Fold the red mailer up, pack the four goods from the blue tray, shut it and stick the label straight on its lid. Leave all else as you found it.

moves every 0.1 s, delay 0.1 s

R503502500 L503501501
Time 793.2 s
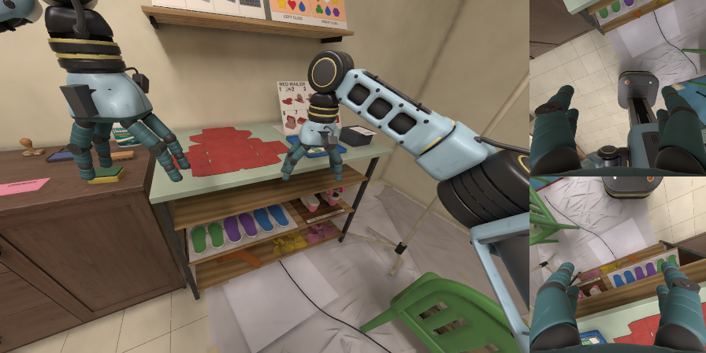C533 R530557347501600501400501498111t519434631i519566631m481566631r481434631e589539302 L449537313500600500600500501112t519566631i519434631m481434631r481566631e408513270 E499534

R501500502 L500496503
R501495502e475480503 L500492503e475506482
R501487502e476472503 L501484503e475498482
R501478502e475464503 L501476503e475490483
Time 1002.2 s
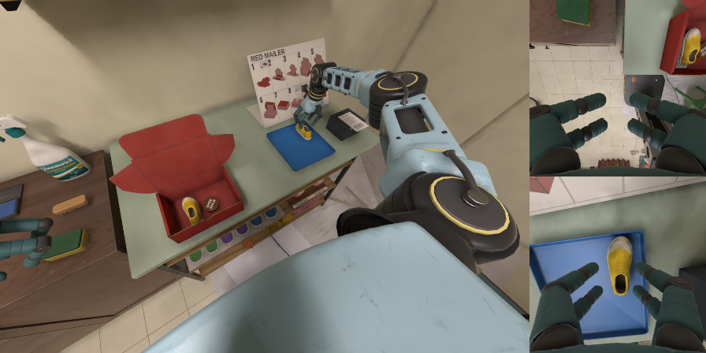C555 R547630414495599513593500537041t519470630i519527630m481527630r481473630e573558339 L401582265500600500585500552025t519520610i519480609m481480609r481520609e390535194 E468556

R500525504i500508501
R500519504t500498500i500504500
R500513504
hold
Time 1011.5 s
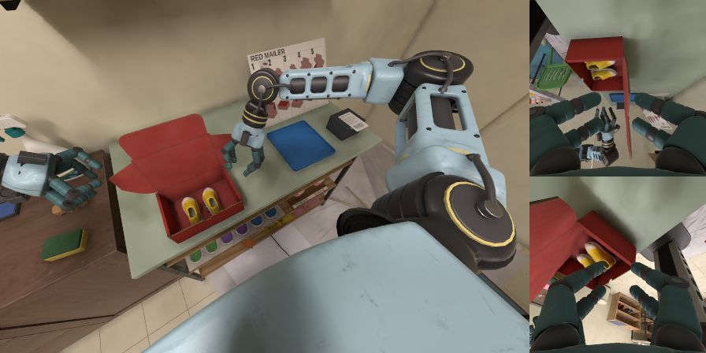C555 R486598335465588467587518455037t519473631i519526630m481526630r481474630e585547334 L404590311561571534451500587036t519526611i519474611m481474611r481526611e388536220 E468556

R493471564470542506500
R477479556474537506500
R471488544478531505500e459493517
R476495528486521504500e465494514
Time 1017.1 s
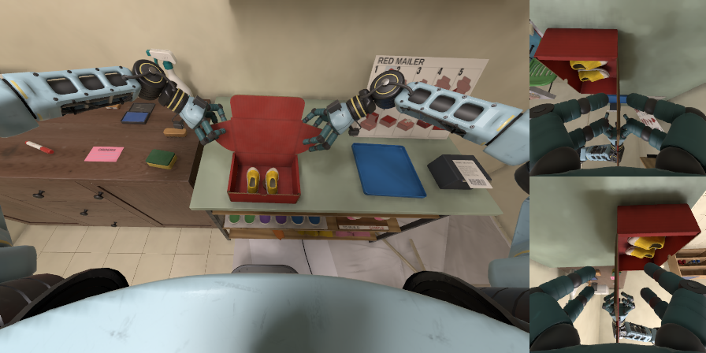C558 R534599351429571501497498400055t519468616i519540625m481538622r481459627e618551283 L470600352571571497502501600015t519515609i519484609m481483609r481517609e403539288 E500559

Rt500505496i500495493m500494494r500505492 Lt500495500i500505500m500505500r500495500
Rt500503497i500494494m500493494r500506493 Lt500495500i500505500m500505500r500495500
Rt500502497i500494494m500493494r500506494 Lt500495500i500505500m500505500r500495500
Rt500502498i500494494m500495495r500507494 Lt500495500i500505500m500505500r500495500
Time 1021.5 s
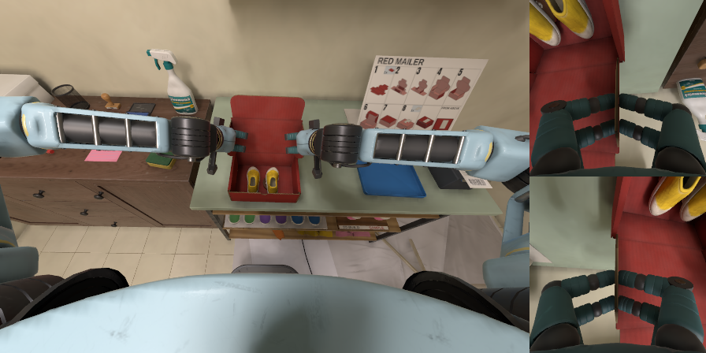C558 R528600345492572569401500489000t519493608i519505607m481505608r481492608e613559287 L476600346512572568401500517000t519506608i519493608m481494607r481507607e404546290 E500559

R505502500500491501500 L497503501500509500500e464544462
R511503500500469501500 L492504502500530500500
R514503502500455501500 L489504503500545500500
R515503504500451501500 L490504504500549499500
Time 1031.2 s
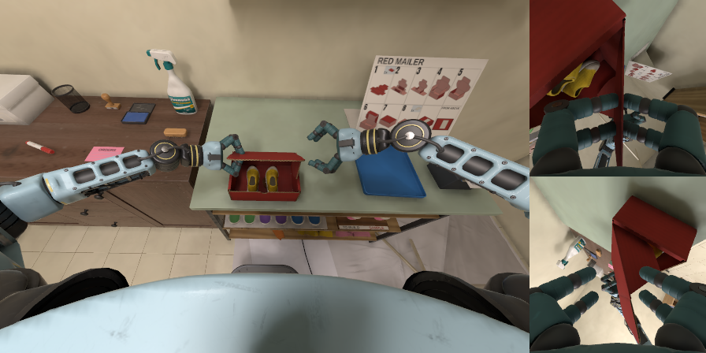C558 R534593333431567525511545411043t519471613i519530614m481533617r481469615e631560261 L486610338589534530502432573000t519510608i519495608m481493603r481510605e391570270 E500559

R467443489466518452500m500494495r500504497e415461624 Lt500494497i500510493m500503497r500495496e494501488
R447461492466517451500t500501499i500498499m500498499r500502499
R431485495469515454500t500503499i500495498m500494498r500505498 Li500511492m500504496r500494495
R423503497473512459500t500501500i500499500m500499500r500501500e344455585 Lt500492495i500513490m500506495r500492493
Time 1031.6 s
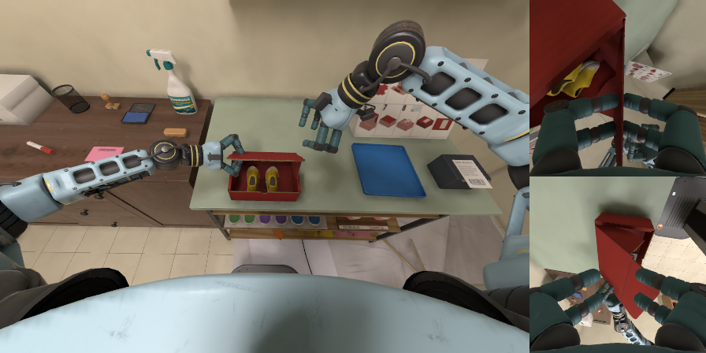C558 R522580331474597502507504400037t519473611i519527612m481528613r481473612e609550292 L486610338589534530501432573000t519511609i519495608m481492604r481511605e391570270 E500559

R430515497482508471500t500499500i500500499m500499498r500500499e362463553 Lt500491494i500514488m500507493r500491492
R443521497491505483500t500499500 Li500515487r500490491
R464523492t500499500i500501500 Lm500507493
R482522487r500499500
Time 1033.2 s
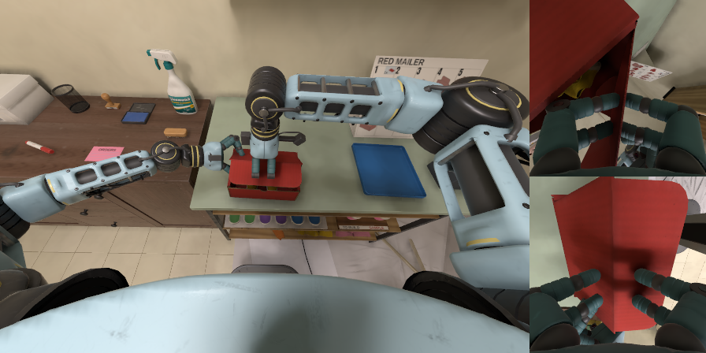C558 R500602324499600506498506400037t519473611i519527611m481526610r481473611e584548304 L487610338589534530502431572000t519511609i519496609m481489605r481507603e392570270 E500559

R503513510m500503503
R503510509
R503505503i500500499
R503501498500501500500t500495504i500504503m500508506r500495504
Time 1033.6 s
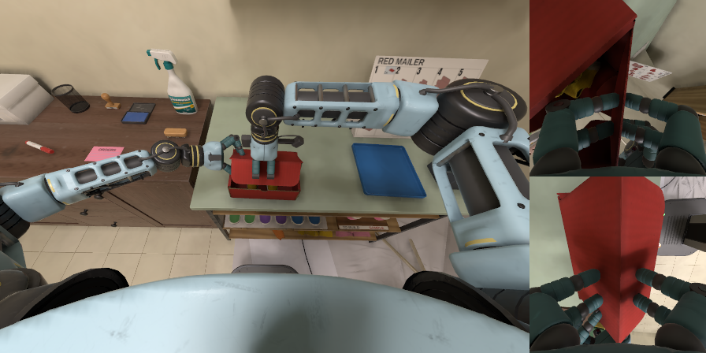C558 R500605327500599510499510401038t519473611i519528612m481528612r481473611e583548304 L487610338589534530502431572000t519511609i519496609m481490604r481508604e392570270 E500559

R503495492497501500500i500505504m500508506
R503490488495501500500i500507505m500509506r500495504
R503483486493500500500t500489512i500515516m500516515r500490514
R503478487493500500500t500491513i500513516m500514515
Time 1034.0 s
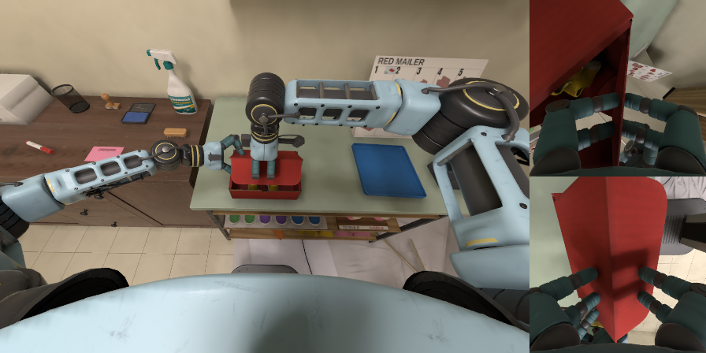C558 R500602323500600506498506400052t519467617i519535619m481538620r481467617e583548304 L487610338589534530501431573000t519511609i519496609m481491604r481509604e391570270 E500559

R502481491t500493511i500507511m500509513
Rt500496505i500504505m500504507r500494505
Rm500500504r500496503 Lt500492495i500511490m500507493r500497499
R503500499t500498501i500501500m500499502 Lt500493496i500510492m500506494r500498501
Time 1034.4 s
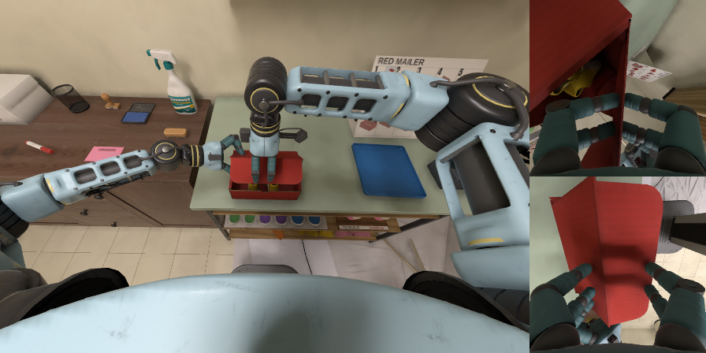C558 R500597321500600502498502400070t519458628i519544630m481548633r481458628e583546304 L487610338589534530501432573000t519511609i519496609m481491604r481509604e391570270 E500559

Ri500499499m500498500 Lr500498500
Rm500497499 Lt500492495i500511490m500507493r500497499
Rm500497497 Lt500493495i500510491m500506493
Rm500497497 Lr500498499
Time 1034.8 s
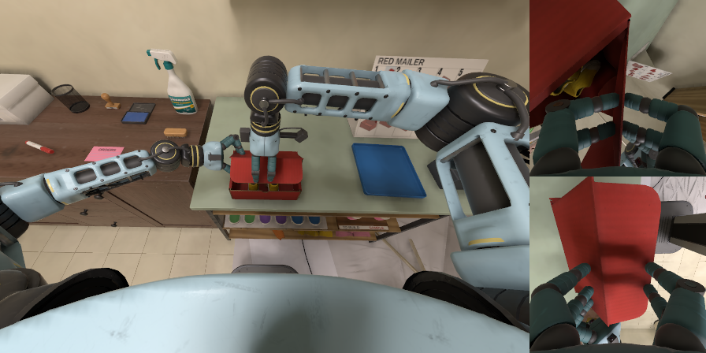C558 R500597321500600502498502400070t519457629i519543629m481546633r481457629e584546304 L487610338589534530501432573000t519511609i519496609m481491604r481510604e391570270 E500559

R503501500m500497497 Lm500506494
R503501501m500497498 L505500499t500492495i500511490m500506494r500496499
Rm500497498 Lt500493495i500510491m500505495r500497499
Lt500492495i500511490m500505495r500496499
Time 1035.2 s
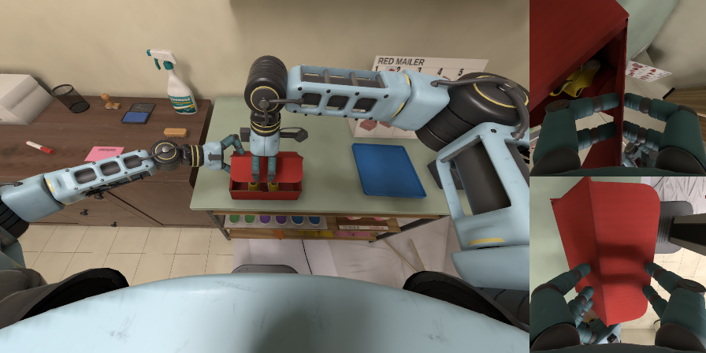C558 R500597321500600502498502400070t519457629i519543629m481544630r481457629e584546304 L487610338589534530501432573000t519511609i519496609m481492603r481511605e391570270 E500559

Lt500491494i500513488m500507494r500494497
Lt500490493i500514487m500508493r500493496
Lt500490492i500515485m500508492r500492495
Lt500491493i500514487m500507493r500493497
Ri500499500 Lt500495497i500508494m500504497r500497499
Lt500499500i500501500m500501500r500499500
Lt500502500i500498500m500498500r500502500
Lt500504500i500496500m500496500r500504500
Lt500509499i500487499m500490501r500510501
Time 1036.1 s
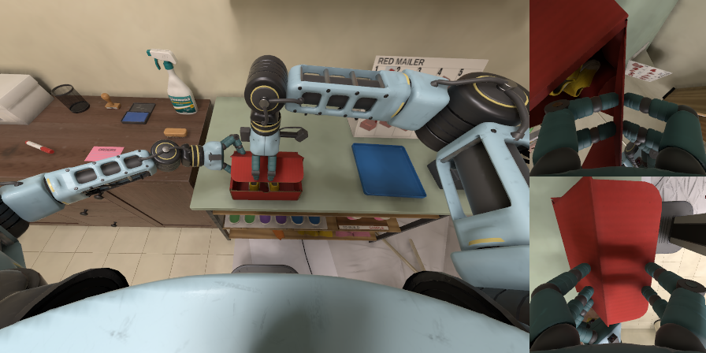C558 R500596321500600502498502400070t519457629i519543629m481542629r481457629e584546304 L487610338589534530501432573003t519513610i519494610m481491604r481512605e391570270 E500559

Rm500500501 Lt500518504i500473503m500476512r500524512
Lt500521508i500471507m500470515r500523515
Rm500501500 Lt500514507i500481507m500466515r500515510
Rm500501500 Lm500472509r500505503
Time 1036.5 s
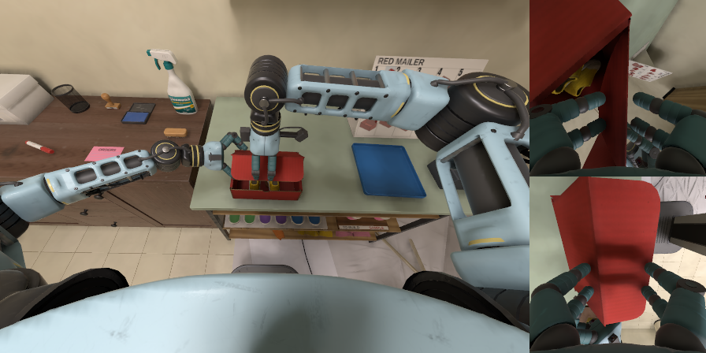C558 R500596321500600502498502400069t519457629i519543629m481542629r481457629e584546304 L487610338589534530501432573046t519532615i519470614m481468615r481532617e391570270 E500559

Li500497502m500479504
Rm500501500 Lr500500499
Lm500491499
R503502501500499500500 L495501500m500496498
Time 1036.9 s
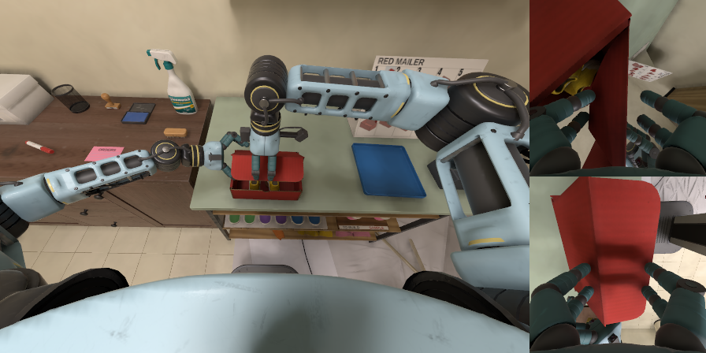C558 R500597321500600502498502400069t519457629i519543629m481542629r481457629e584546304 L487610338589534530501432573053t519534617i519465617m481451624r481534617e391570270 E500559

R505502503501498500500 L478500500m500499497
R506503504501497500500 L456498501500501501500m500501497
L437493504502503502500m500506497
L431493514507509504500m500509496
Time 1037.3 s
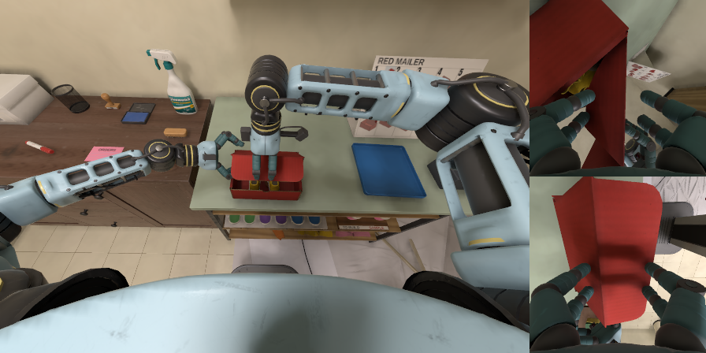C558 R501597322500600502500502400070t519457629i519543629m481543629r481457629e584546304 L479609338589534530502432573053t519534617i519465617m481455622r481534617e388568264 E500559

L437497534514518508500m500510495
L451507553519527512500t500490492i500510492m500515490r500490492
L470517567523532514500t500489492i500511492m500513490r500489492
L496526563524534515500t500490493i500510493m500511492r500490493
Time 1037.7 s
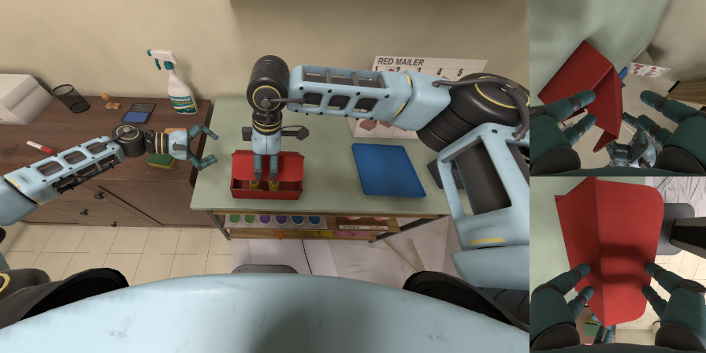C558 R501597323500600502501502400070t519457629i519543629m481543629r481457629e585546305 L459609349591538518521422559044t519529614i519469615m481468616r481530614e393571271 E500559

L529532544524534516500t500491497i500508496m500509495r500491496
L556534524524534516500t500489499i500509498m500510498r500490499
L573535509525534517500t500490500i500512499m500510499r500489500
R503501499 L579535502524532516500t500495500i500505500m500505500r500495500
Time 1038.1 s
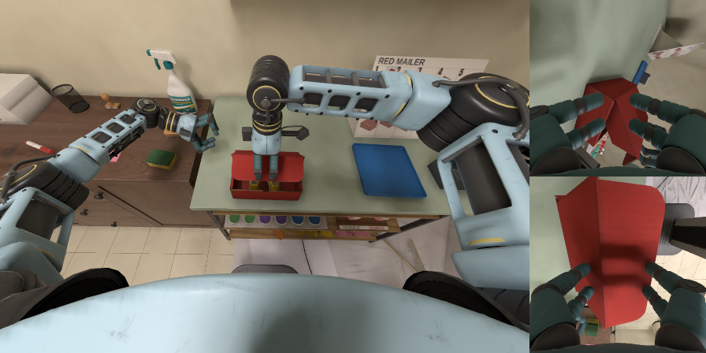C558 R501597322500600502501502400070t519457629i519543629m481543629r481457629e584546304 L466619363587550496549416525020t519517609i519480609m481480609r481519609e414576291 E500559

L581536499521527514500t500497500i500505500m500505500r500495500
L578533497516520510500t500499500i500501500m500501500r500499500
L569527495510512507500t500497499i500504498m500504498r500496498
R503505498503500500500 L554519492t500499500i500501500m500501500r500499500
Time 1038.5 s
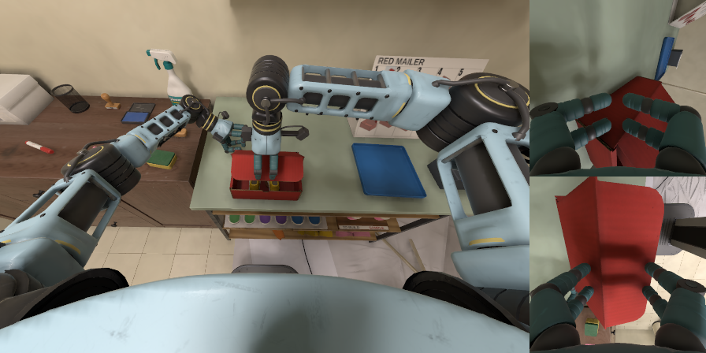C558 R501597322500600502501502400070t519457629i519543629m481543629r481457629e584546304 L490630363577562485561422492011t519513609i519486609m481485609r481513609e434577299 E500559

R502512496508500500500 L533511489t500498499i500504498m500504498r500496498
R502520495513500500500 L517505489t500501501i500501501m500502501r500500501
R502527495517500500500 L506502491
R502529497518500501500
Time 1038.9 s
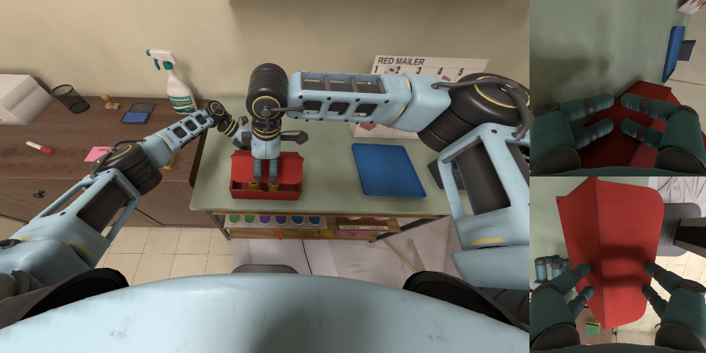C558 R501600321500599510501510401070t519457629i519543629m481544629r481457629e584546304 L500633360575565484563424487007t519511609i519488608m481488608r481511608e436578299 E500559

R503528502517500501500
R503524507514500501500
R503521512510500500500i500498500m500498500
R502518516 Lr500502501
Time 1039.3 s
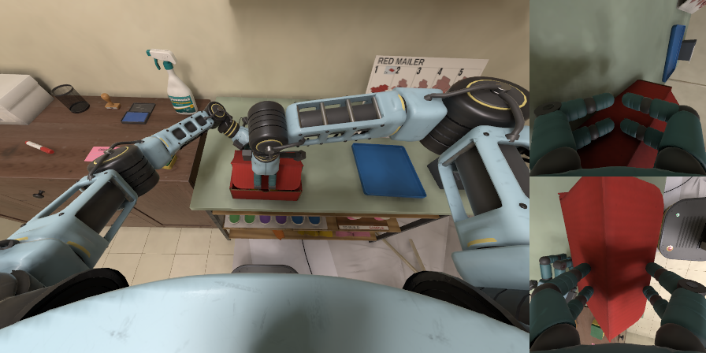C558 R501608322500596527500527404071t519457629i519545629m481544629r481457629e584548304 L500633360575565484563424487008t519512609i519488609m481488609r481511609e436579299 E500559

R503516519501500500500i500497501m500498501
R503513517498500500500i500496501m500497501
R503510512
Ri500496500 Lr500502501
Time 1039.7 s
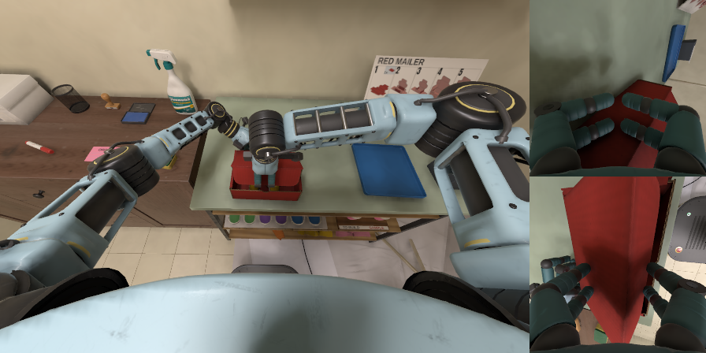C558 R501612328500596528500528404071t519457629i519544630m481544630r481457629e584550304 L500633360575565484563424488008t519512609i519488609m481488609r481512609e436579299 E500559

Ri500495500
Rm500495500
Ri500493500
Ri500492500m500494500
R503504500
R503509498502502500500i500491500m500493500
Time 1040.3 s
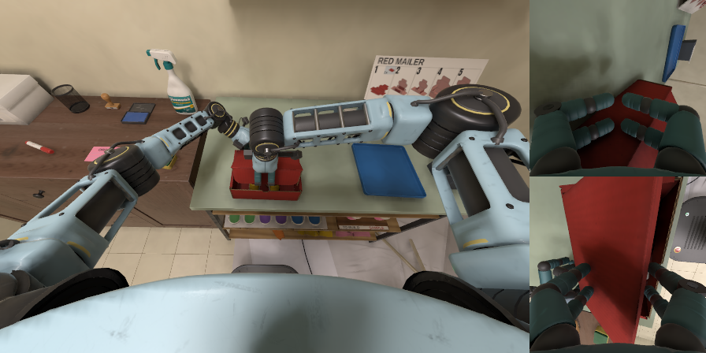C558 R501613328500596527500527404072t519457629i519546629m481545629r481457629e583550304 L500633360575565484563424488008t519512609i519488609m481488609r481512609e436579299 E500559

R503513496502503500500
R503515495499503501500i500491500 L502501498501500500500
R503513495495502501500
R503511495490501501500i500492500m500494500r500502500
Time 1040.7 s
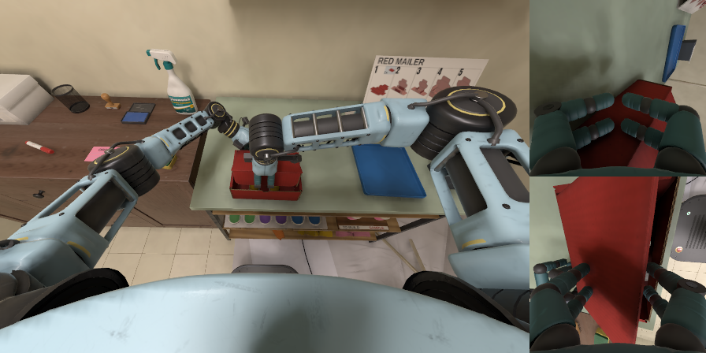C558 R501616327500596527498527404070t519456629i519543629m481543629r481455629e583552304 L500633360575564484563424488008t519512609i519488609m481488609r481512609e436579299 E500559

R504508493488500500500t500490502i500505503m500506502r500490502
R503503488488500500500t500488503i500511504m500512503r500486503 Lr500502502
R503500486490500500500t500485502i500513503m500514502r500485502
R503500488t500489501i500510501m500511501r500489501
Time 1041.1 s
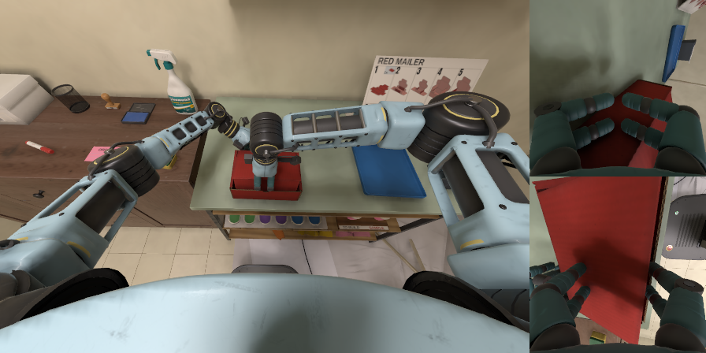C558 R501617324500599517498517401087t519446631i519549632m481550632r481445631e583553304 L500633360575564485563423487008t519512609i519488609m481488609r481513609e436579299 E500559

R503504493498500500500i500506499m500505499r500494500
R503512496505500500500t500503501i500499499m500496500r500504501 Lr500501500
R503517498509500500500t500514502i500485501m500483501r500519503e470497506
R503520499511500500500t500525502i500470500m500468500r500535502e470499506 Le490496500
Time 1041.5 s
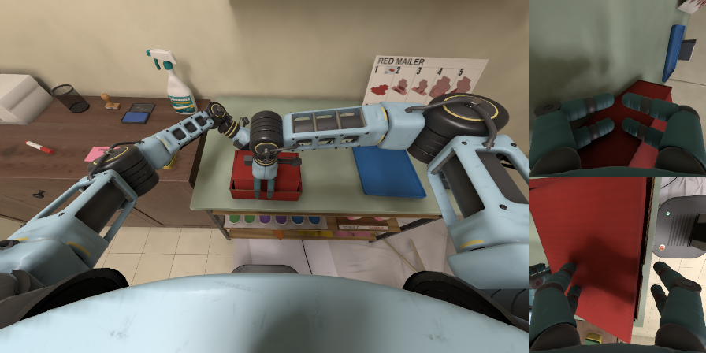C558 R501618322500599516498516401100t519439631i519555632m481555632r481438631e583554304 L500633360575564485563423487008t519512609i519488609m481488609r481513610e436579299 E500559

R502519499510500500500t500530500i500461497m500460496r500544498 Lr500499500
R503515500507500500500t500518500i500475498m500474498r500529499 Lr500499499
R503515501504500500500t500509499i500486498m500485498r500518498 Lr500498499
Rt500501499i500496499m500495499r500508499
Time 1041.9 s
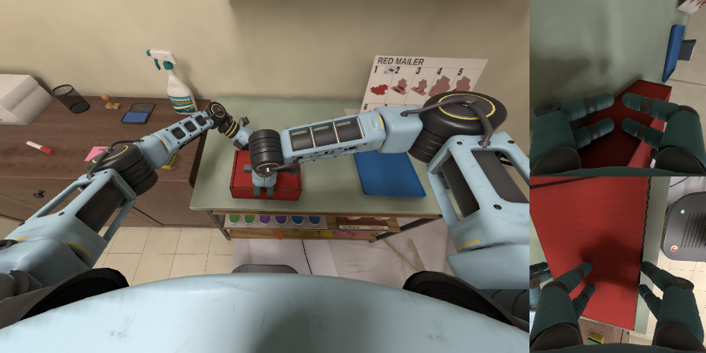C558 R501621322500596527498527404061t519459633i519536633m481536633r481458633e582553305 L500633361575565485563424487008t519512609i519488609m481488609r481512610e436578301 E500559

R503514505t500501499i500498499m500497499r500506499
R504513506t500496500i500504500m500504500r500500499 Lr500500499
R504513507498500499500t500493500i500510499m500510499r500494499
R504512508t500491500i500512499m500512499r500491500
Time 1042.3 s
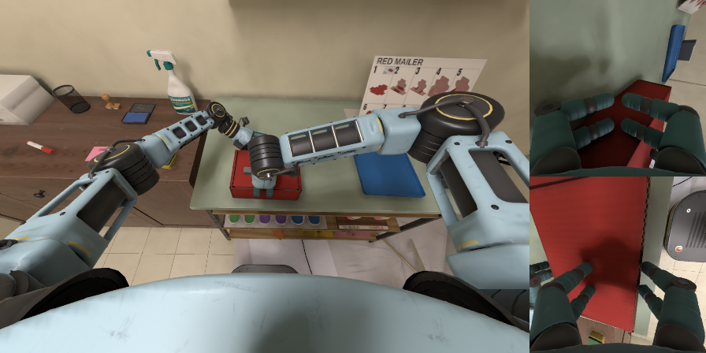C558 R500622323500596530497530405066t519457631i519540632m481540632r481458631e582553306 L500633361575565485563424487008t519512609i519488609m481488609r481512609e436578301 E500559

R504511507t500492500i500511499m500511499r500490500
R504509505i500506499m500506499r500492500
R505500501t500497500m500503500 L499496502
R508481497 L496485507r500499499
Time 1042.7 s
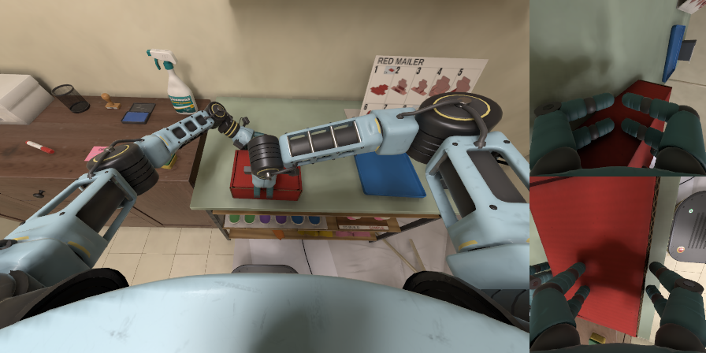C558 R501623324500595530498530405085t519449631i519551631m481550631r481449630e582553305 L500633360575565485563424487008t519512609i519488609m481488609r481512609e436578300 E500559

R518462498r500498501 L490470510
R535446504r500501501 L484454508
R554444512t500501500r500502500 L476445502500499501500r500500501
R569449521498500500500t500502500r500503500 L469443494498496503500
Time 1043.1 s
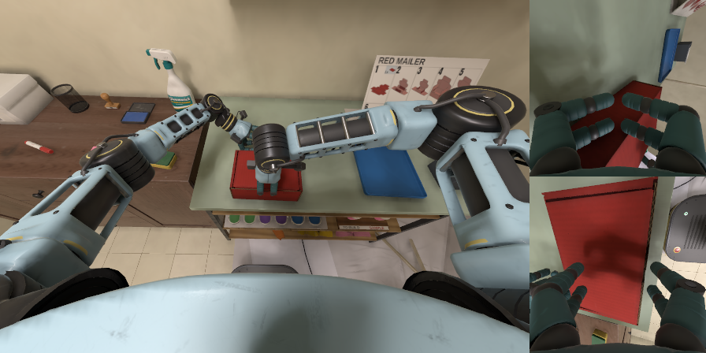C558 R506612323500596528498528404087t519448631i519551631m481551631r481447631e592547301 L497624362575565485563424487008t519512609i519488609m481488609r481512608e431572300 E500559

R578455528 L461447488494488507500
R582459531 L454453482487474515500
R579463530 L450458477481462523500t500510500i500489500m500490500r500511500
R571468526e517484484 L448461474476453528500t500520506i500479507m500480507r500521507
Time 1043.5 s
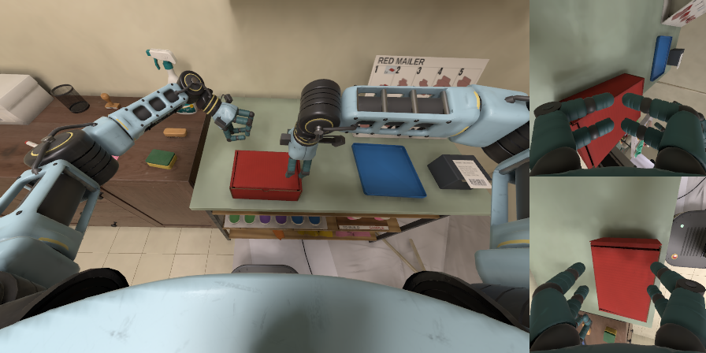C558 R529597332500596527498527404085t519449631i519551631m481551631r481449631e611544289 L484607360571570492571429503008t519512609i519488609m481488609r481512609e413563295 E500559

R555476519 L447463473475449530500t500524510i500477510m500476510r500524510
R536485512 L447465474474448530500i500482509m500481509r500518509
R519494506499500500500 L450468477476450529500t500509505
L456472480479456526500m500495502r500505502
